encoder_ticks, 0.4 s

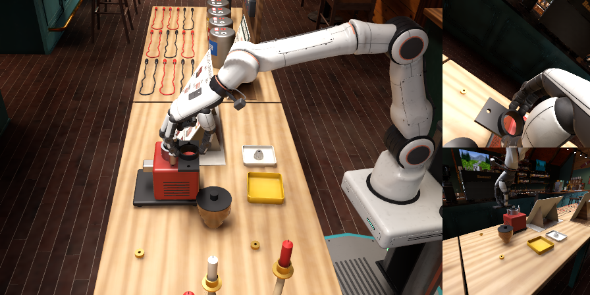R joints 5 14 89 -17 47 -4, 730 -48 1045, 1 -1 -100, 99 -17 2, 50, tips 21 31 176, 34 102 178, 9 102 178, -14 60 80, -31 59 72. Torso joints 429. Base. Camera 884 919 1780, -20 -78 -60, -97 22 4
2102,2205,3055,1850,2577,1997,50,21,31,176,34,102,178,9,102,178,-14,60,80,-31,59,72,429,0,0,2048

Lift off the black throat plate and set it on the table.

1996,2179,3143,1756,2529,2189,35,23,55,171,33,90,175,9,91,175,-14,61,79,-31,59,72,429,0,0,2048
